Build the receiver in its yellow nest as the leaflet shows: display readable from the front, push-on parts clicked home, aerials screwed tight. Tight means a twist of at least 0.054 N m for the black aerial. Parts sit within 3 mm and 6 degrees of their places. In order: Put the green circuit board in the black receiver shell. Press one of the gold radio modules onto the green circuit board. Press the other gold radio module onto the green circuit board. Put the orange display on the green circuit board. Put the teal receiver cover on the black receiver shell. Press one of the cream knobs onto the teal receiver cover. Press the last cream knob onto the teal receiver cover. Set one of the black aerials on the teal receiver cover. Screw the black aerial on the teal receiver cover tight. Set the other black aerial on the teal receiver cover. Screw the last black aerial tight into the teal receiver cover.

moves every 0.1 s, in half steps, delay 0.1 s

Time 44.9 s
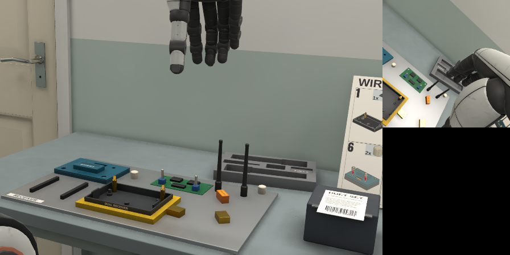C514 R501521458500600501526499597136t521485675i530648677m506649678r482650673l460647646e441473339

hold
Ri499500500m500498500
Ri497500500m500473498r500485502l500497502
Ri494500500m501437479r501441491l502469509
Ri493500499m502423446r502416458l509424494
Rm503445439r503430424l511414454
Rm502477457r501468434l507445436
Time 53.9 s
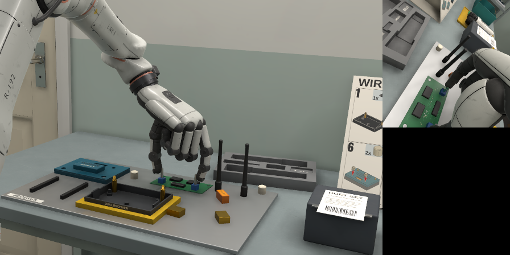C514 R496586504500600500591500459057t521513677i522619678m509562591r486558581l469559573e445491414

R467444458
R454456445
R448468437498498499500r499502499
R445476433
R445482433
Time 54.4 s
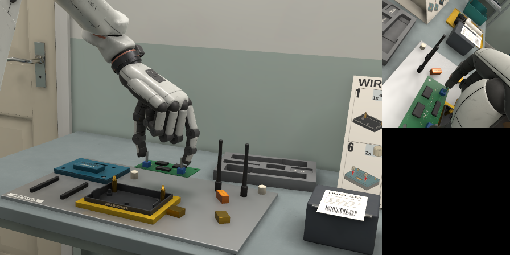C514 R486574491501600500592499460057t521513676i522619678m509564589r486561580l469559572e440481399

R445484433
R447494434497498501500
R451506439
R463522453
R478534472
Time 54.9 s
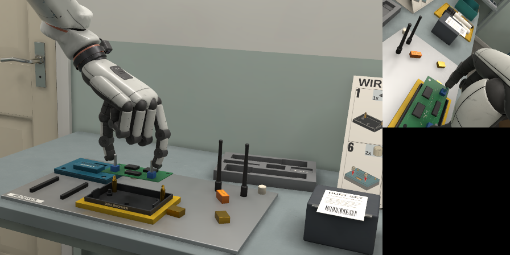C514 R472573474501600500592499461057t521513676i522619678m509564589r485561579l469560572e436476384

R490536486
R497530493
R499520497
R501510498499500502500
hold
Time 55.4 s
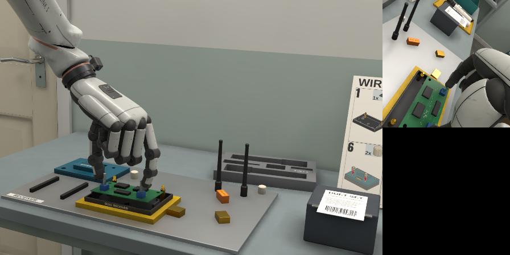C514 R470581472501600499592499461057t521513676i522619678m509564589r485561579l469560572e436476385

R501500498
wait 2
R500504500
R499508502
R498510499
R499506497
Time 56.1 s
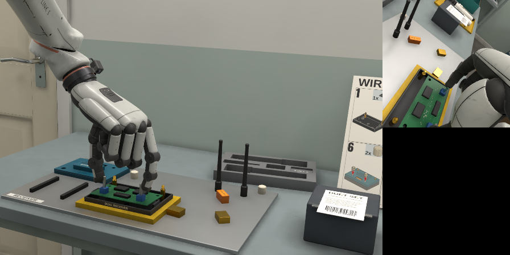C514 R469583472500600499592499461057t521513676i522619678m509564589r485561579l469560572e436476386

R501504498
R501506498
R501506498
R501506498
R501506498
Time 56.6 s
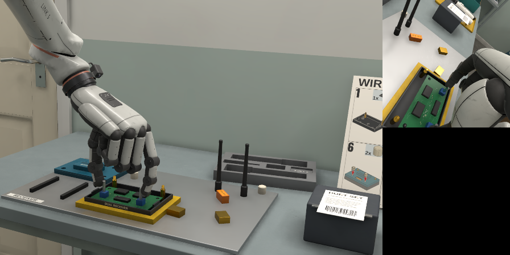C514 R469585472500600499592499461057t521513676i521619678m509564589r485561579l469560572e436477387

R501506498
R500504500
R500504500
hold
hold
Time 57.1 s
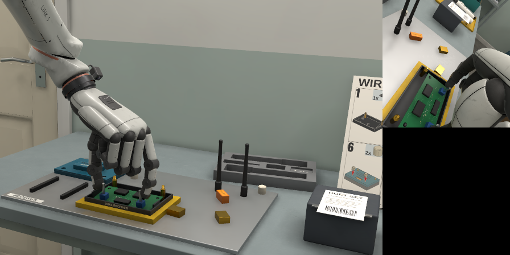C514 R469586471500600499592499461057t520513676i521619678m509564589r485561579l469560572e436477387

R502500501
Rt504512500
hold
R502494501
R502488501
R502486501
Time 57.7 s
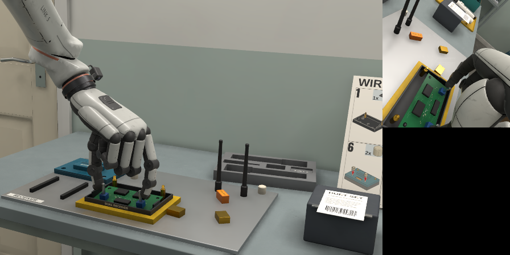C514 R469585472500600499592499461057t521513676i521619678m509564589r485561579l469560572e436476387

R501486498
R501484498
R501484498t499512500
R501490498
hold
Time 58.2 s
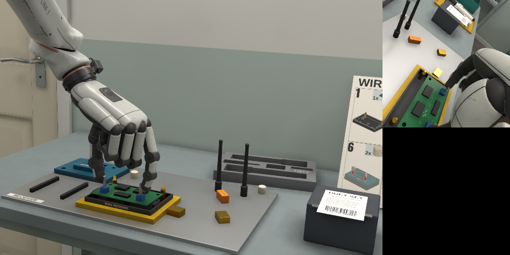C514 R469582472500600499592499461057t522513677i521619678m509564589r485561579l469560572e436476386

hold
R498504499500498500500
R499508497
R499510497500498500500
R501508498
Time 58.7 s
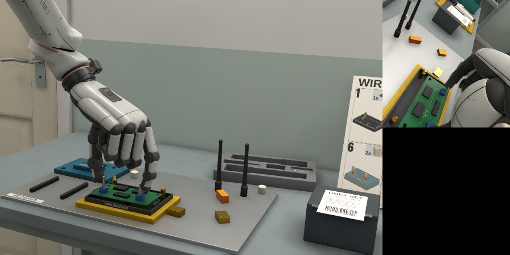C514 R469583472500600499593499462058t522513677i521619678m509564589r485561579l469560572e436476386

R501506498
R501504498
R501504498
R501506498
R499506497
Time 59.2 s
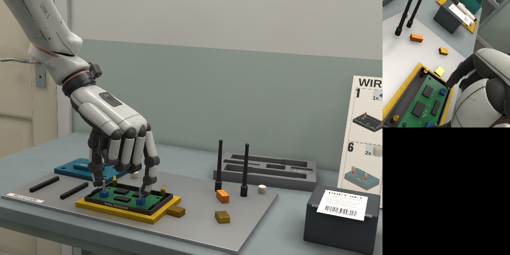C514 R469585472500600499593499463057t521513677i521619678m509564589r485561579l469560572e436476387

R501506498
hold
R500502500
hold
hold
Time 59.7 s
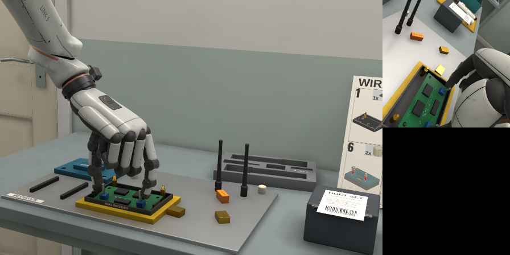C514 R469586471500600499593499462057t520513677i521619678m509564589r485561579l469560572e436477387

R502500501
hold
hold
R502494501
R502488501
R500484500
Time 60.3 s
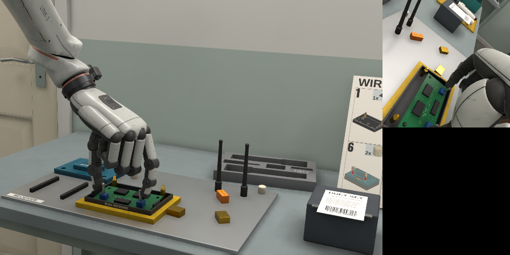C514 R469585472500600499593499462057t521513677i521619678m509564589r485561579l469560572e436476387

R501484498
R501484498
R501486498
hold
R501496498
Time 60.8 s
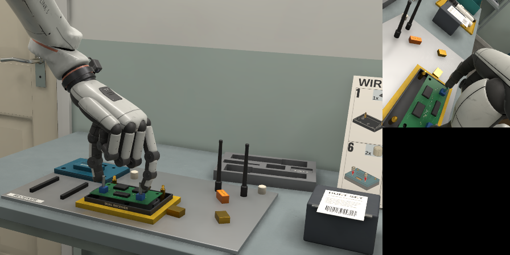C514 R469582472500600499593499463057t521513677i521619678m509564589r485561579l469560572e436476385

hold
hold
R501504498
R502508501500502500500
R502510501
R501508498
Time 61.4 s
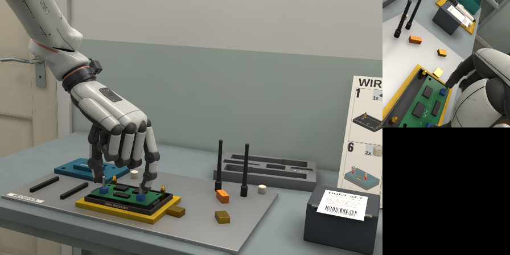C514 R469583472500600498592499462057t521513677i521619678m509564589r485561579l469560572e436476387

R499504497
R499504497
R501506498
R501506498
R501506498
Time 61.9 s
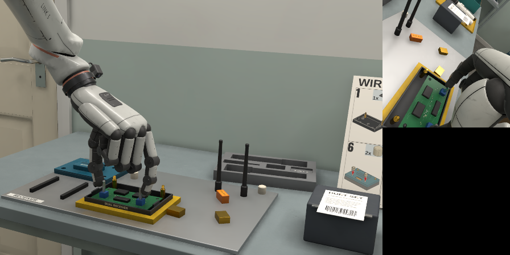C514 R469585472500600498592499462057t521513677i521619678m509564589r485561579l469560572e436477387

R501504498
R501504498
hold
hold
hold
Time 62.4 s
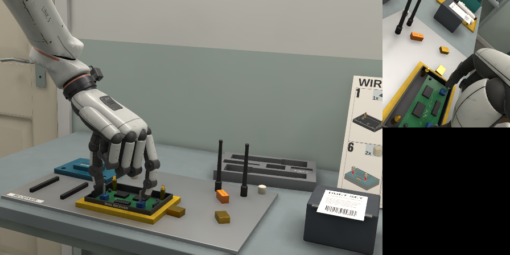C514 R469586472500600498592499462057t521513677i521619678m509564589r485561579l469560572e436477388

Rt501506500i500494500
Rt499500500i500499500
Rt500499500i500501500
Rt500498500i500502500
Rt500498500i500502500
Rt500497500i500503500
Rt500497500i500503500
Ri500503500m500498507r500498506l501498505
Rm500497510r500498505l500498504
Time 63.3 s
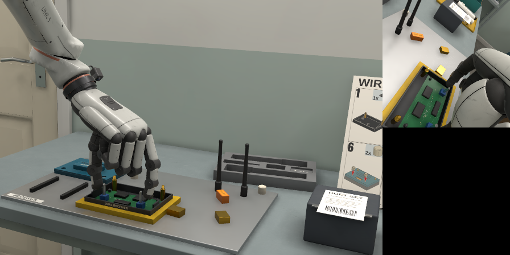C514 R469586472500600499592499462065t521508677i521624678m509564590r485560581l469559573e436477388

Rm500497511r501497509l500497508
Rm500500509r501500506l500499503
Rm500501506r500500505l502497505
Rr500500503l502499504
Rm500500502r499500503
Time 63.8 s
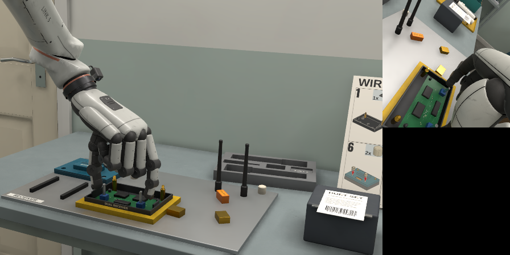C514 R469586472500600498592499462065t521508677i521625678m509562604r486558590l470555581e436477388

Rr500499502
R499490497r500499502l500500502
R499476497
R506460499
R514450497502498501500
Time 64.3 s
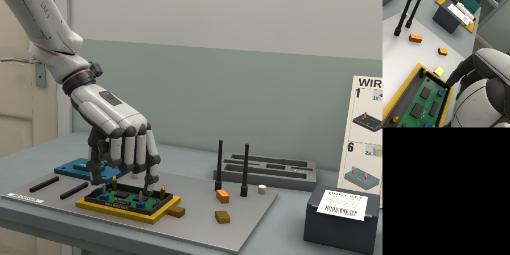C514 R470582472500600499592499462064t521508677i521625678m509562605r486557593l470555584e436476386

R528456494500492500500t500505500i500495500
R544474490500484500500t500510500i500489500
R557494488500480500500t500511500i500488499
R561506486500478500500t500510497i500488490
R559514485501478498500t500509492i501488482
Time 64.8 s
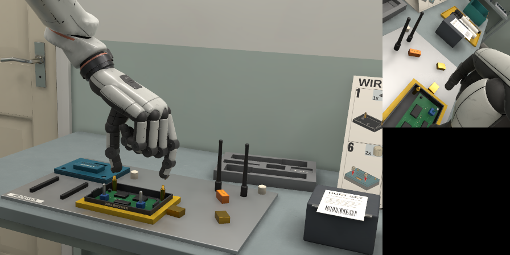C514 R482576470500600498597500476046t521519676i521610675m509562605r486557593l470555584e437474378

R559514485503478499500t501510484i502489481
R558514487503478499500t501507485i502490489
R560514488501478498500t501503492i502490496
R558514487501478498500t501505492i501494499
R558514487501478498500t502511495i501494500
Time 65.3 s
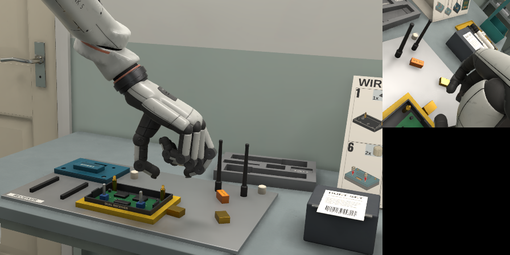C514 R498580467499600499600501497026t523531659i524593657m509562605r486557593l470555584e439473372

R556512486501478498500i500497500
R553512486501480498500t501508499
R550512489503482499500
R544514490503484499500
R537518490501486498500
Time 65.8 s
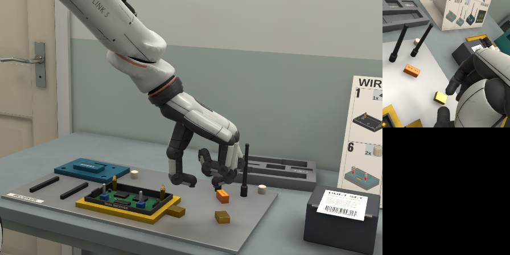C514 R512584464499600500599501516013t524542655i524591657m509562605r486557593l470555584e440473370

R530520493501488498500t500497499i500499499
R525524494501492498500t500499499i501496499m500500498r500500499l500501499
R517524496t500501500i500499500m499500500r500500501l500501500
R509524496t500502500i500498500r500499500
R504520498i499501500m500500501r500500501
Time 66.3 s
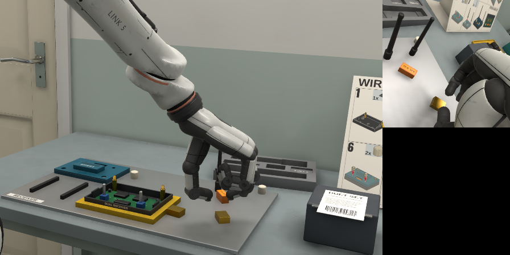C514 R518590463499600500598501522012t524542654i525589656m509561605r486557594l469556584e442474373

R501518498t500501500i500501500
R500512500
R500510500
R500506500
hold
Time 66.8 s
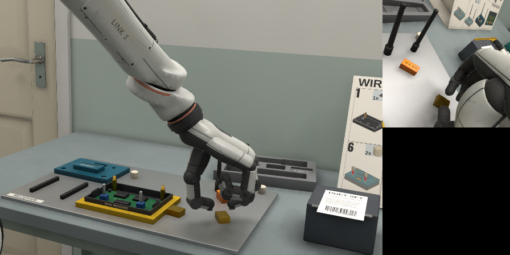C514 R518594463500600500598500522012t524543654i525590657m509561605r486557594l469556584e444474375

R499500497
hold
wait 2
R500500500
R503504502
R505508503
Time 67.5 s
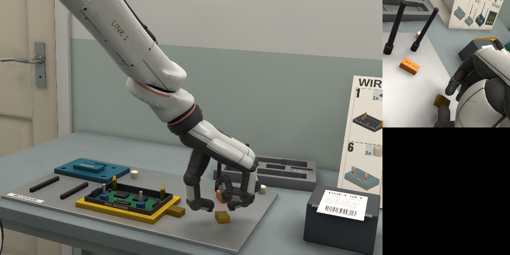C514 R518595463500600500598500522012t524543654i525590657m509561605r486557594l469556584e444474375

R505508503
R502506501
R501506498
R499504497
hold
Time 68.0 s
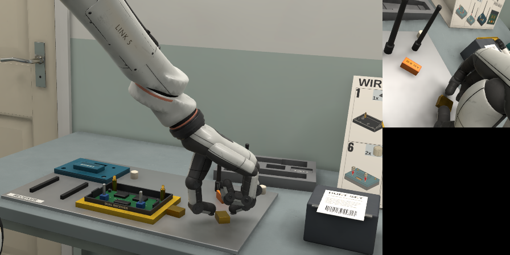C514 R519597463500600500598500522012t524543654i525590657m509561605r486557594l469556584e445475377

hold
Rt500502500i500498500
Rt500505500i500495500
hold
Ri500495500
Rt500502500i501495500
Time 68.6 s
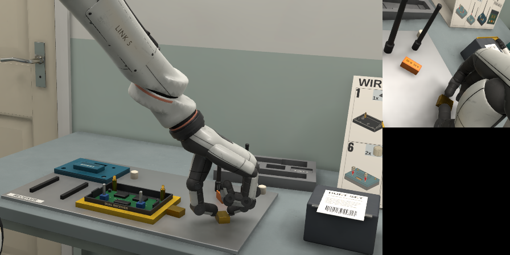C514 R519597463500600500598500522005t524547654i525586657m509561605r486557594l469556584e445475377

Rt500502500i501495500
Rt501501499i501497498r500500499
Rt501506497i501493496m500500496r500500496l501500497
Rt502510494i502489493l501501496
Rt501511495m500500495r500500496
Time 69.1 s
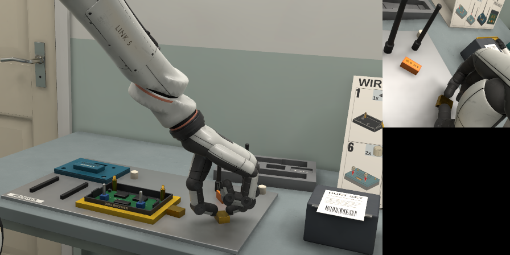C514 R519597463500600500598500522005t525547655i526584657m509562602r486557591l470556582e445475377

Rt501513495i502488495m500500495r500500496l501501496
R500500500i502488495r500500496
Rm500500496r500501496l500501497
Rm500500496r500501496l500501497
R492484502500494500500
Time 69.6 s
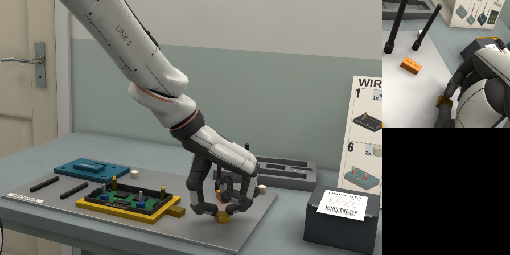C514 R519597463500600500598500522004t524547655i526584657m509562595r486558585l470558577e445475377

R480464506500484500500m500500496r500501496l500501497
R455456515500468500500
R430462522500454500500i502488493m500501497r499501497l500501497
R414470529502448501500
R411476529501446503500m500502498r499502498
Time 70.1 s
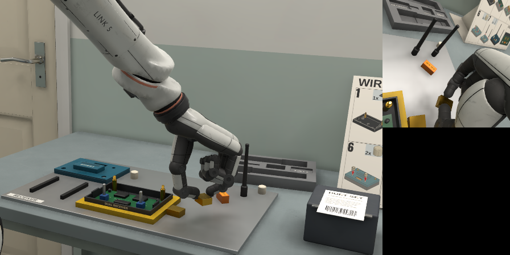C514 R505588468501600500586499552005t524547655i526584657m509562590r486559580l469559573e438473366

R413482530500448504500
R415486530500450504500
R423490525501454503500
R431496523502460504500
R446508518502468504500
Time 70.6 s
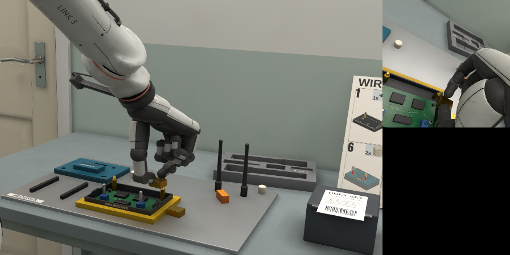C514 R484584475501600500555500583006t524547655i526584657m509564589r486560580l469559572e435473360

R458520514501472503500
R474526507500480504500
R489526503501488506500
R497520501
R501512498
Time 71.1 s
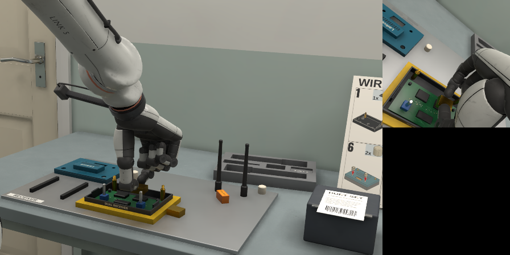C514 R478590478500600500541500591006t524547655i526584657m509564589r486560580l469559572e436473363

R499506497500500500500
hold
hold
Rt503513494i502488495r500501499
hold
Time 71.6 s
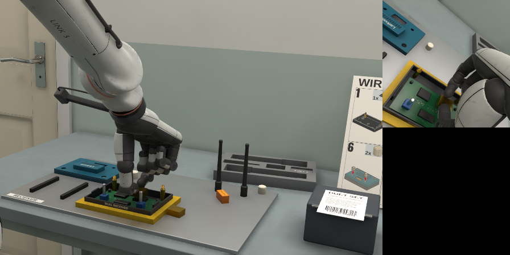C514 R478591477500600500541500591006t524547655i526584657m509564589r486560579l469559572e436473363

R502500501500502500500
R505500503500506500500
hold
R503500499
R501502498
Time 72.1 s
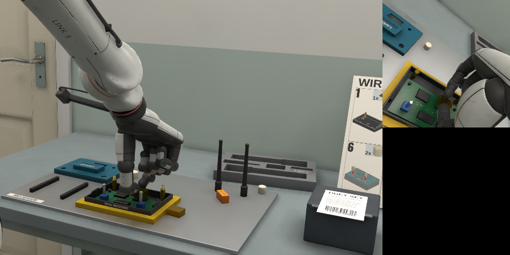C514 R478591478500600500543500590006t525547655i526583658m509564589r486561579l469559572e436473364

R501506498
R501506498
R501506498
R500506500
R500506500
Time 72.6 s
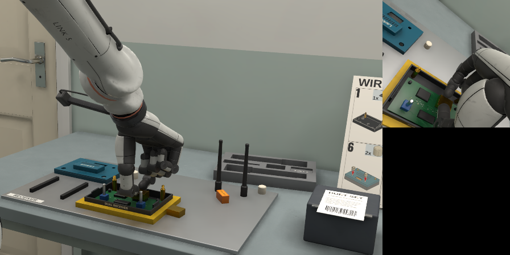C514 R478592478500600500543500590006t525547655i526583658m509564589r486561579l469559572e437473365

R499506497
hold
hold
R501510498t501515493i502486492r500501500
R501512498t502518491i503484490
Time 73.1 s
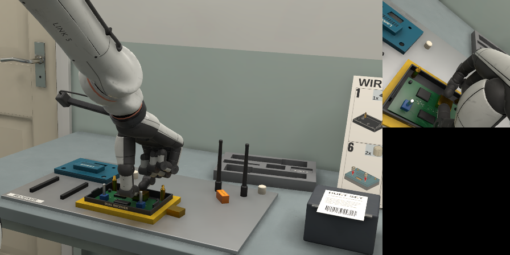C514 R478593478500600500543500590006t525547655i526584658m509564589r486561579l469559572e437473365

R499514497t502519491i503483490
R499516497
R498518499
R498520499
R501522498
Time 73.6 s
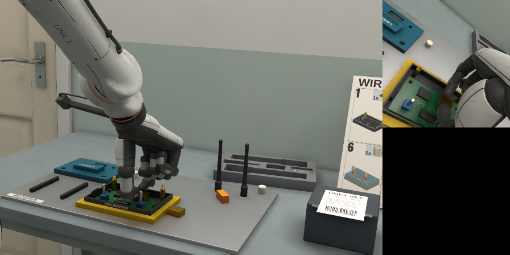C514 R478594478500600500543500590006t525546654i527583657m509564589r486561579l469559572e437473366

R499522497
R499522497t502519492i502483491
R499524497
hold
hold
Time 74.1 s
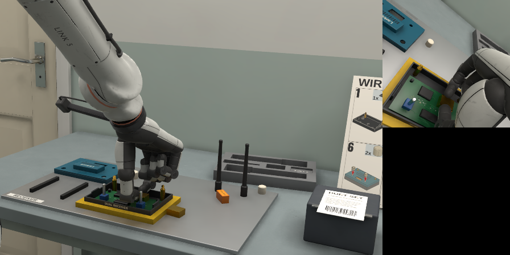C514 R478595478500600500543500590007t524546654i525583656m509564589r486561579l469559572e438473366

hold
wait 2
R499510497
R499506497
R499504497
R501502498t502515494i503487493
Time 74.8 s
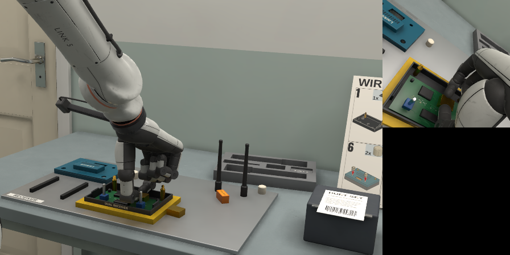C514 R478595478500600500543500590006t524546654i525583657m509564589r486561579l469559572e437473366

R501502498t501505498i501495498
Rt500499500i500501500
Rt500498500
R499502497t500497500i500502500
Ri500502500
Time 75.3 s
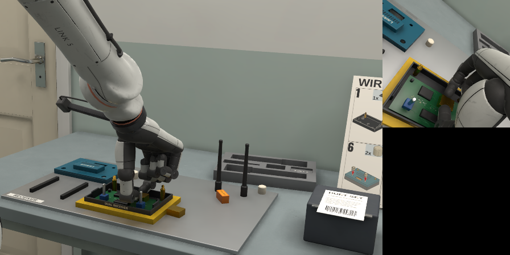C514 R478595478500600500543500590009t524544654i525585657m509564589r486561579l469559572e437473366

hold
hold
Rt500502500i499501500
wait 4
R502502501
Rr501500500l499500500
hold
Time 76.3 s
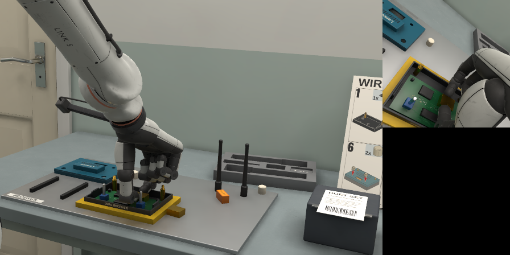C514 R478595478500600500543500590009t524544654i525586656m509564589r486561579l469559572e438473366

hold
Rt499499500i499503501r499500500l501500500
hold
Rt500499500i499504501
hold
hold
Ri499503501
hold
Ri499503501
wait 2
R500474500500502500500
R505450496500504500500
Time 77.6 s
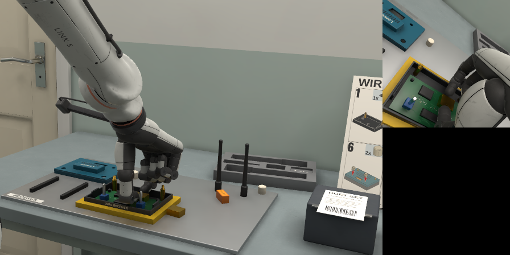C514 R478594478500600500544500590013t524543654i525590657m509564589r486561579l468559572e437473365

R523440486500506500500i499502500m500499505r500498503l500499502
R542452474499508502500i500500499m500498510r500498505l501497507
R551484468499508502500m500497511r500495507l501498505
R552518466500506500500t501500501m500500509r500498509l501498507
R547534470500504500500m500500506l501499506
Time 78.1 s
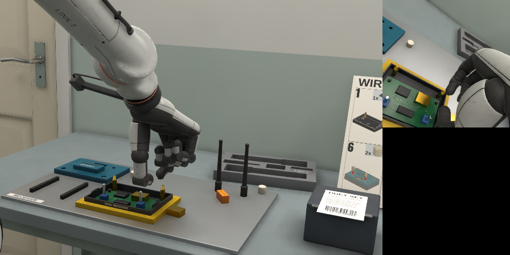C514 R489586472499600501549500587012t524543654i525591656m509561601r486556587l469557579e435473360

R540532473498504499500r500501505l501499506
R529526480498504499500m500500503r500500503l501500503
R521520485r500500502
R513514491
R505508496
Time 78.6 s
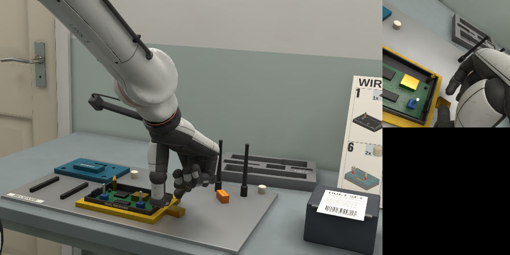C514 R496593467499600500551500586012t524543655i525591656m509561605r486557593l470556584e437473363

R501504498
hold
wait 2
R500502500
R501504503500502500500
R502508504
